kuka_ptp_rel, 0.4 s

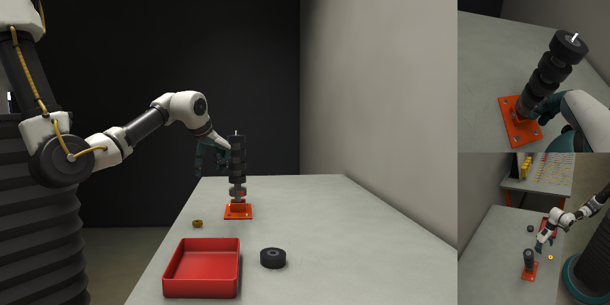R joints 3 14 114 19 -77 14, 458 -254 167, 2 21 -98, 100 -6 1, 73, tips 14 3 125, 24 90 126, 6 91 126, -10 40 66, -21 39 59. Torso joints 462. Base. Camera -146 -886 344, 73 67 -14, 67 -74 -3

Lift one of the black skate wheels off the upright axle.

PTP_REL {A1 0.13, A2 1.97, A3 0.63, A4 -1.33, A5 2.27, A6 17.41}
